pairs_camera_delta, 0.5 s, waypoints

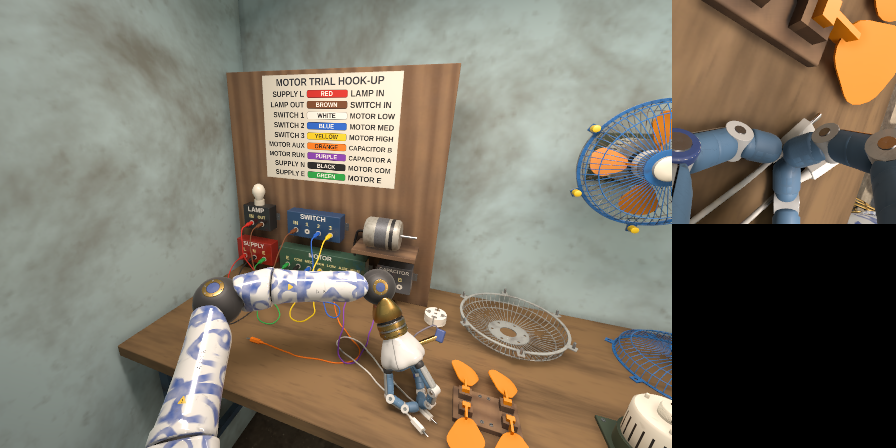R 170 367 596, 33 93 -15, -42 0 -91, 4, tips 0 -11 133, 7 4 130, -9 7 132. Base. Camera 547, 2 -94 -33

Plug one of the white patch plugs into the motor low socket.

position x=+1 y=-29 z=-10 rotation rx=+0.0 ry=+0.0 rz=-0.2 grip=-4 thumb thumb_x=+0 thumb_y=+3 thumb_z=-2 index index_x=-1 index_y=-1 index_z=+1 middle middle_x=+2 middle_y=-3 middle_z=-1 | base forward=+0 left=+0 turn_left=+0.0
